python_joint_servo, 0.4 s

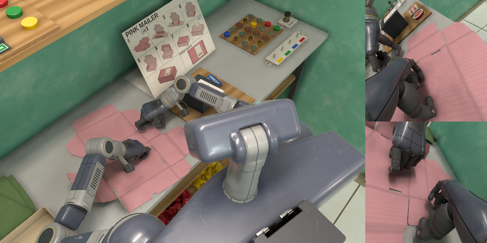R joints 34 59 -69 61 92 -64 -60, 589 -103 19, 5 17 -98, 31 93 17, 26, tips 16 19 106, 16 75 108, 6 44 74, -10 41 66, -22 39 59. L joints 31 58 -81 80 79 -62 -38, 492 14 0, 0 0 -100, -19 98 0, 26, tips 16 -18 107, 16 -76 108, 6 -44 74, -10 -40 66, -21 -39 59. Torso joints 548. Base. Camera -184 289 1117, 52 -36 -78, -58 -81 -1
right.servo_j([0.592, 1.027, -1.197, 1.062, 1.611, -1.111, -1.048])
right.gripper.move(0.026)
right.move_thumb(0.016, 0.019, 0.106)
right.move_index(0.016, 0.075, 0.108)
right.move_middle(0.006, 0.044, 0.074)
right.move_ring(-0.010, 0.041, 0.066)
right.move_little(-0.022, 0.039, 0.059)
left.servo_j([0.540, 1.006, -1.411, 1.401, 1.372, -1.079, -0.667])
left.gripper.move(0.026)
left.move_thumb(0.016, -0.018, 0.107)
left.move_index(0.016, -0.076, 0.108)
left.move_middle(0.006, -0.044, 0.074)
left.move_ring(-0.010, -0.040, 0.066)
left.move_little(-0.021, -0.039, 0.059)
torso.move(0.548)
base.move(0.000, 0.000, 0.000)

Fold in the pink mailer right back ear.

right.servo_j([0.582, 1.017, -1.180, 1.019, 1.625, -1.102, -1.093])
right.move_thumb(0.016, 0.018, 0.106)
right.move_index(0.017, 0.075, 0.108)
right.move_little(-0.021, 0.039, 0.059)
left.servo_j([0.607, 0.974, -1.420, 1.403, 1.378, -1.087, -0.735])
left.move_thumb(0.016, -0.019, 0.106)
left.move_little(-0.021, -0.040, 0.059)
